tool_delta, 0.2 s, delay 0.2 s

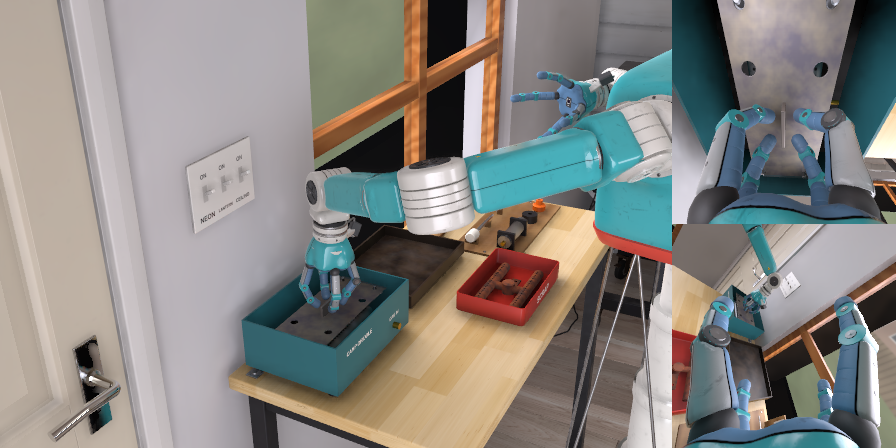R 386 475 1515, -88 7 -46, -47 -9 88, 126, tips 0 -73 123, 72 0 123, 0 72 123, -72 0 123. L -39 722 1223, -5 100 0, 97 5 25, 32, tips 0 23 123, 22 0 123, 0 -22 123, -22 0 123. Base. Camera 824, -2 42 91, 100 4 0

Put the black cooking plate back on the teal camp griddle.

R500500500 L518527454505506480506t500503500i504500500m500496500r496500500 B500500500
